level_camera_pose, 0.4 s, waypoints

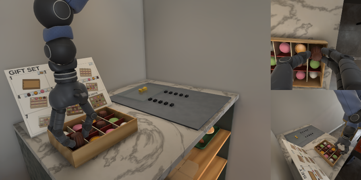R -202 286 460, 0 100 0, -70 0 -72, 30, tips 0 -27 176, 15 26 178, -15 27 178. Base. Camera 1225, -2 30 95, 100 6 0
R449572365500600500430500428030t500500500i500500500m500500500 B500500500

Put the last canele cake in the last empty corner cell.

R449570365500600500430500428050t500486500i500514500m500514500
